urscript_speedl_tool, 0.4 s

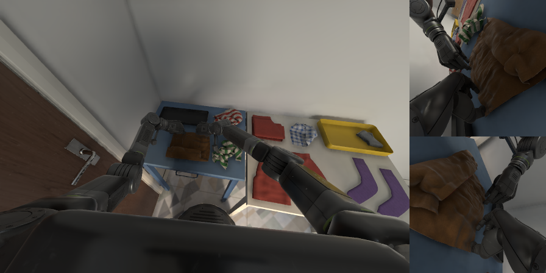R -8 693 502, 7 90 42, -98 -1 18, 16, tips 13 25 123, 15 68 124, 6 43 72, -10 40 64, -21 39 58. L -160 692 515, 4 90 43, -100 1 7, 19, tips 14 -23 123, 15 -71 124, 6 -44 72, -10 -40 64, -21 -39 58. Base. Head 5 55. Camera 1476, 0 82 58, 100 0 0

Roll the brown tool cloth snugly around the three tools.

speedl(in_tool([0.000, 0.008, 0.005, 0.00, 0.00, 0.00]), a=5) # right
rq_move(255) # right
set_thumb([0.000, 0.015, -0.004]) # right
set_index([0.001, -0.014, -0.003]) # right
set_middle([0.000, 0.000, -0.005]) # right
set_ring([0.000, 0.000, -0.005]) # right
set_little([0.001, 0.000, -0.003]) # right
speedl(in_tool([0.000, -0.007, 0.003, 0.00, 0.00, 0.00]), a=5) # left
rq_move(255) # left
set_thumb([0.002, -0.025, -0.007]) # left
set_index([0.005, 0.024, -0.006]) # left
set_middle([0.000, 0.000, -0.005]) # left
set_ring([0.000, 0.000, -0.005]) # left
set_little([0.000, 0.000, -0.003]) # left
set_base([0.000, 0.000, 0.000])
set_head([0.00, 0.00])
